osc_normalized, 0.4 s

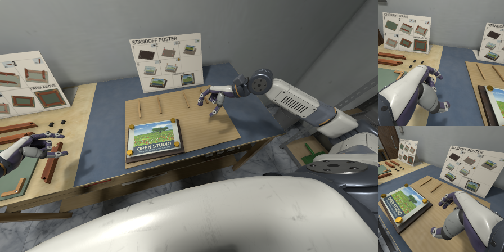R 459 -189 169, -18 53 -83, 94 34 2, 60, tips 15 9 124, 23 84 125, 6 84 125, -10 40 66, -21 39 60. L 440 394 149, 27 -59 -77, -91 -41 0, 37, tips 12 -10 124, 21 -88 126, 5 -36 72, -9 -34 63, -20 -35 59. Base. Head -15 56. Camera 118 -19 584, 54 -14 -83, -26 -97 0

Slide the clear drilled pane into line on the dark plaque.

[-0.015, -0.066, 0.013, -0.001, 0.017, -0.030, -0.25, 0.000, 0.000, 0.000, 0.000, 0.000, 0.000, 0.000, 0.000, 0.000, 0.000, 0.000, 0.000, 0.000, 0.000, 0.000, 0.000, 0.000, 0.000, 0.000, 0.000, 0.000, 0.23, 0.000, 0.000, 0.000, 0.000, 0.000, 0.000, 0.000, 0.000, 0.000, 0.000, 0.000, 0.000, 0.000, 0.000, 0.000, 0.000, 0.000, 0.000, 0.000, 0.000]
